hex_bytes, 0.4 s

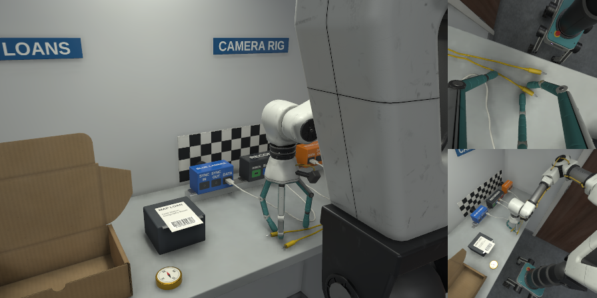R 148 467 720, 5 100 2, -94 5 -33, 57, tips 0 -69 199, 15 10 200, -15 9 200. Base. Camera 481, 0 33 94, 100 -1 0

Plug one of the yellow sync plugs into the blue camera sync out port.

7FB800803800800800D018008008007807B67FD87B7B37F3800800800
